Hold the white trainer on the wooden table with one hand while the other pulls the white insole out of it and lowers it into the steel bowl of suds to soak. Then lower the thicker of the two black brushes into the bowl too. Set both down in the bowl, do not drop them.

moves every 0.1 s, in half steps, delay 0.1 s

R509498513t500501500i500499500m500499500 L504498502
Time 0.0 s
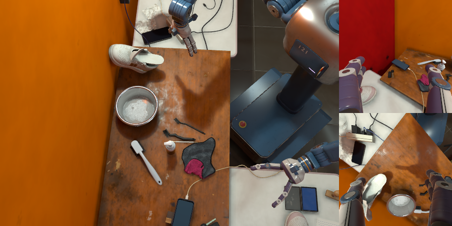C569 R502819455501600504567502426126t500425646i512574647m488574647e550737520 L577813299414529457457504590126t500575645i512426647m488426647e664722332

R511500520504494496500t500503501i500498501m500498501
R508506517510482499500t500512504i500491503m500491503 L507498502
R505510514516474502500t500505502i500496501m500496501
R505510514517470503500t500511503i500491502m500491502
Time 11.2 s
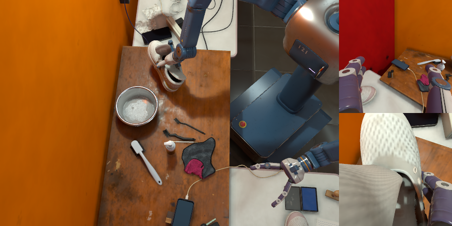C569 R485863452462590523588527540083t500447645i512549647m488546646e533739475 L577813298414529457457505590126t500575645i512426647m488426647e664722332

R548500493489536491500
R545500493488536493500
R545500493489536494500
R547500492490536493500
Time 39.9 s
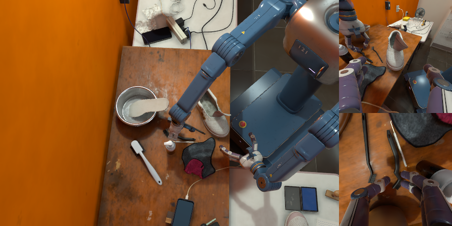C569 R495879371492600498465496406022t500480645i512519647m488519647e549769419 L561850349461547579590500545124t500571646i512429647m488430647e623755338

R518550519503500494500
R519548520
R523538522504498496500
R525526523 L503496503
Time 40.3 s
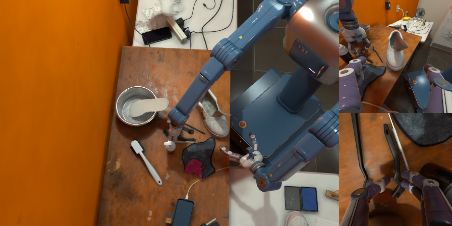C569 R494887370493600499465496406022t500480645i512519647m488519647e548779419 L561850349461547579590500545124t500571646i512429647m488430647e623755338

hold
hold
R529516528
hold
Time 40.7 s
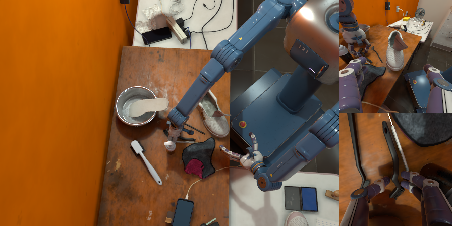C569 R493887370492600499466496406022t500480645i512519647m488519647e549780419 L561849349461547579590500545124t500571646i512429647m488430647e623755338

Rt500502500i500498500m500498500
R530518529t500507498i500494498m500494498
Rt500512496i500491497m500491497
Rt500516494i500488496m500488496
Rt500514494i500489496m500489496
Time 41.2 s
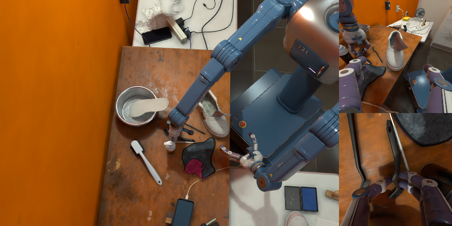C569 R493887370492600499466496406012t500485644i512515645m488514645e549780419 L561850349461547579590500545124t500571646i512429647m488430647e623755338

Rt500513495
hold
hold
R532508528
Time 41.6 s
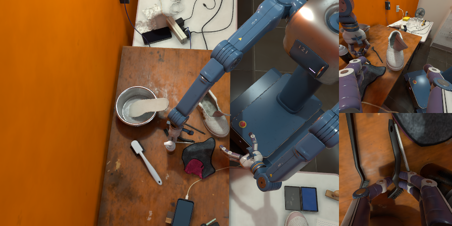C569 R493887370492600498466496406011t500486644i512514645m488514645e549780419 L561849349461547579590500545124t500571646i512429647m488430647e623755338

R530498526
R526480525504500496500t500510496i500491497m500492497
R526464525503500497500t500508497i500493498m500494498
R527456526
